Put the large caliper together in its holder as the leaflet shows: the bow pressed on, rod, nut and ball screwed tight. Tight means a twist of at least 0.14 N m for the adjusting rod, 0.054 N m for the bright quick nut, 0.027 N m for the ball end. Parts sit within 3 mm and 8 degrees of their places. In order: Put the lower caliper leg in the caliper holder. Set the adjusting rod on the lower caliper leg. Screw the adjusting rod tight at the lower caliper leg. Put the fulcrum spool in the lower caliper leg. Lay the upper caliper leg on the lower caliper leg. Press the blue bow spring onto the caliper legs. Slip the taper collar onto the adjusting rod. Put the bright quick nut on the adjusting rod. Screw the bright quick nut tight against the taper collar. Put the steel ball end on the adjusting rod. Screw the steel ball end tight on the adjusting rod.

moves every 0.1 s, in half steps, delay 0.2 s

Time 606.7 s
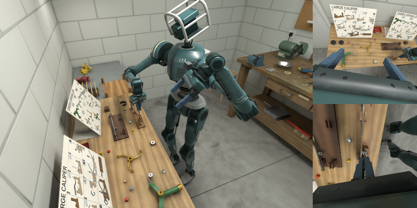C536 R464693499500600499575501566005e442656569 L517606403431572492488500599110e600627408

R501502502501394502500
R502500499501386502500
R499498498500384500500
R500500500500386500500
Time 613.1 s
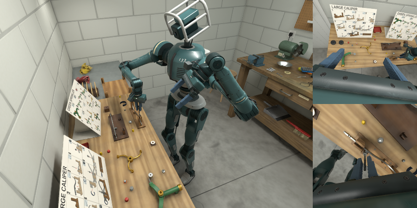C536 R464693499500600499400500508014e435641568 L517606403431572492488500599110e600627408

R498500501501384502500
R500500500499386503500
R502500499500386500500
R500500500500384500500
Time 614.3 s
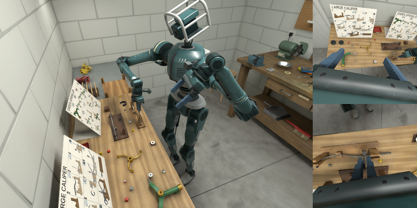C536 R463693499499600499547500412005e433632567 L517606404431572492488500599110e600627408

R502500499499606498500
R502500499499616498500e503512501
R501500497499616498500
R501500497497616499500
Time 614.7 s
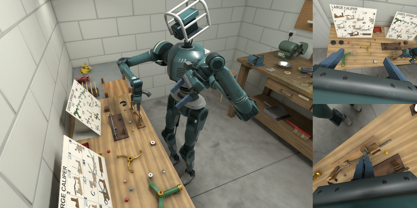C536 R463693499499600500469499405004e433634568 L517606404431572492488500599110e600627408

R501500497497616499500
R500500496497616499500
R500500496497616499500
R500500496498616501500
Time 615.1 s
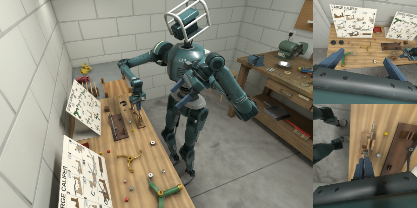C536 R463693500500600500414500449004e434638568 L517606404431572492488500599110e600627408

R500500496496616501500
R500500496496616501500
R500500494498616501500
R498500494498616501500
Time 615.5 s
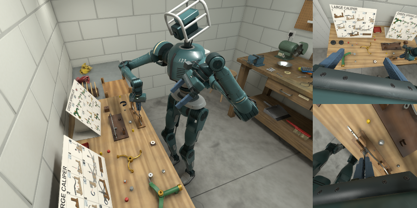C536 R464693499499600500408499539004e436642569 L517606404431572492488500599110e600627408

R498500494498616501500
R499500496496616501500
R499500496498616501500
R497500497498616501500e510518503
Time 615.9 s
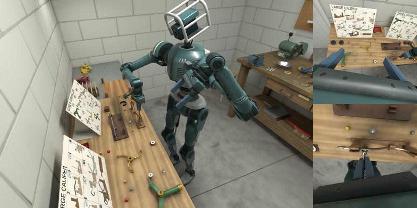C536 R464693499500600500457500590004e438647569 L517606404431572492488500599110e600627408

R497498497498618501500
R497498497498616501500
R497500499498614501500
R499500498498600501500
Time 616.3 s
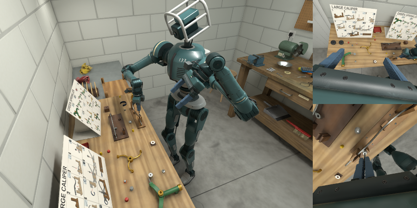C536 R464693499500600500537500593004e440652569 L517606403431572492488500599110e601627408

R499500498498580501500
R499500498498548501500
hold
hold
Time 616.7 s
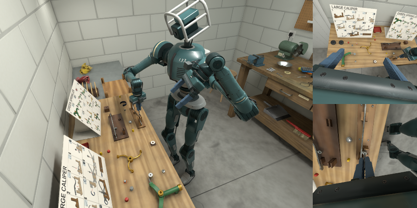C536 R464693499500600499581501558004e442656569 L517606404431572492488500599110e600627408

hold
R497500499503484501517
R497500499506468504500
R498500501508446510500
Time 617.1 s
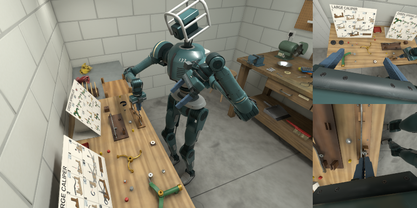C536 R463693499499600501578500563009e442656569 L517606404431572492488500599110e600627408

R500500500510428513500e479458478
R498500501509410518500e472442479
R496500500508400520500e472436483
R496502500504394522500
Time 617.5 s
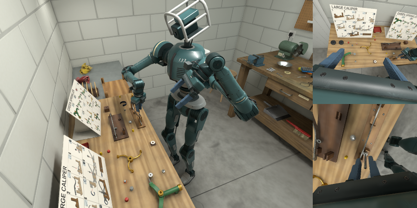C536 R463693499489599504543501590021e438648565 L517606403431572492488500599110e601627408

R497502497501394523500e482460509
R499504496496392523500
R499506496492392523500
R499506496488394520500
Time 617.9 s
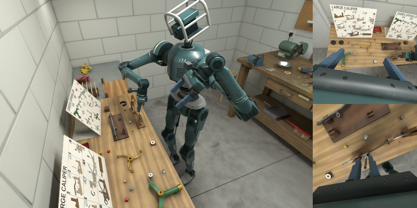C536 R462694498474596490468501595021e435639566 L517606403431572492488500599110e600627408

R500506496483394517500
R503508497479392513500
R505510496478394509500
R505508496479402506500
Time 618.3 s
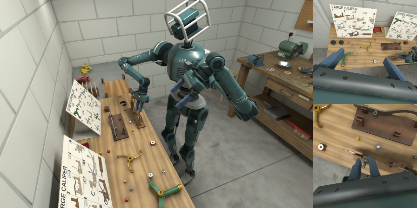C536 R463695497481590461411501546021e434635581 L517606403431572492488500599110e600627408

R504508499479410502500
R504508499482422498500e501458534
R502506499484432498500
R501504497486446497500
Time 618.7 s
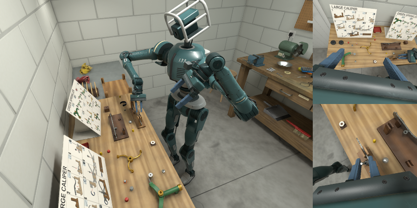C536 R464697497510583445402500483021e435628594 L517606404431572492488500599110e600627408

R499504498490460497500
R500502500495474498500
R502500499497488499500
hold
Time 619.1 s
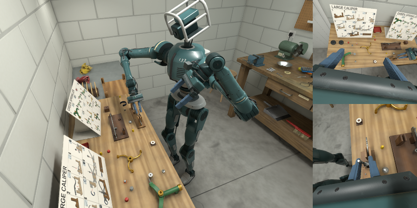C536 R464698497528579445411500454021e434624594 L517606403431572492488500599110e601627408

hold
hold
R501512502
R503522503501498502500
R503524503
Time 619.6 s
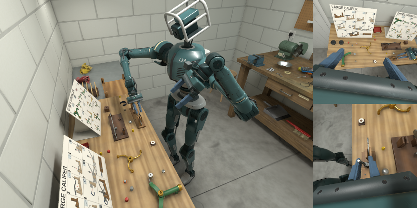C536 R464698497529578445412500453021e434624594 L517606403431572492488500599110e601627408

R503520501
R500518500
R500516500
hold
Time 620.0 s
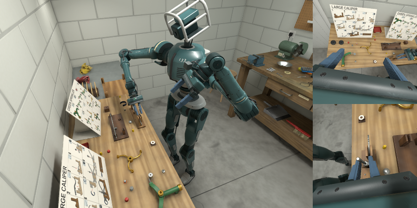C536 R465703497529579446412499452021e434626592 L517606403431572492488500599110e601627408

R500502500
hold
R500500500500500500479
hold
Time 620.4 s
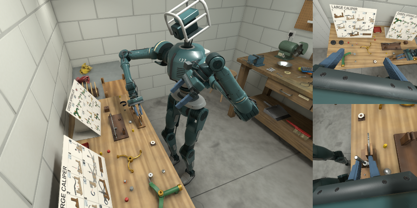C536 R465704497529579446412499452021e434627592 L517606403431572492488500599110e601627408

hold
hold
hold
hold
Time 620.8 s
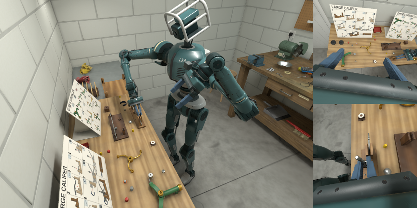C536 R465704497529579446412499452011e434627592 L517606403431572492488500599110e601627408

R497500499500514500500
R497500499500526500500
R497500499500532500500
R497500499500534500500
R497500499500534500500
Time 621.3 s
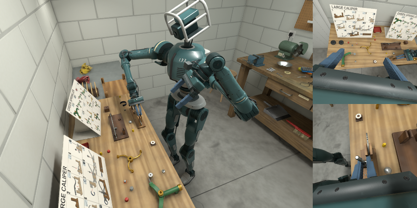C536 R465704497523579443407499462011e435629594 L517606404431572492488500599110e601627408

R497500499500534500500e509526512
R497500499499534498500
R497500499499534498500
R497500499500532500500
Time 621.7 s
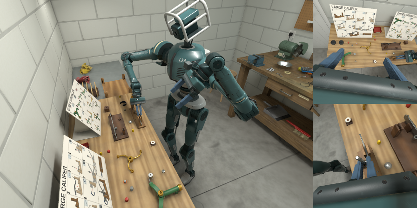C536 R464704497508579439401499485011e437635597 L517606404431572492488500599110e600627408

R497500499500532500500
R497500499500534500500
R498500501499532498500
R498500501499520498500
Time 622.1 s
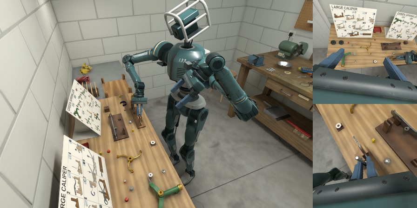C536 R463704497494579439400499508011e439642597 L517606403431572492488500599110e600627408

hold
hold
R500500500500500500515
R500500500500500500507
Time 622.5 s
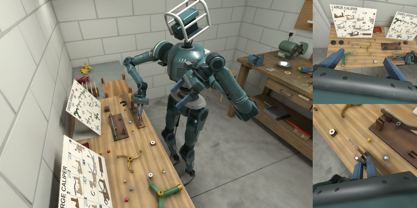C536 R463704497487579439402500520011e440644597 L517606403431572492488500599110e600627408

hold
hold
R502500499500498500500
R502500499500486500500
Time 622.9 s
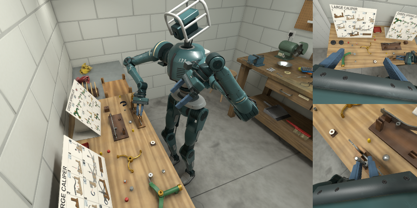C536 R463704497487579439402500520018e440644597 L517606403431572492488500599110e600627408

R503500501502474499500
R501500502502468499500e489466504
R500500500500468500500
R502500499500468500500
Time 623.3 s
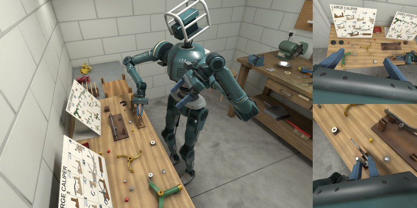C536 R464704497495579439400500508018e439640597 L517606403431572492488500599110e600627408

R503500501500468500500
R503500501500468500500
R503500501500468500500e485462484
R502500499500468500500
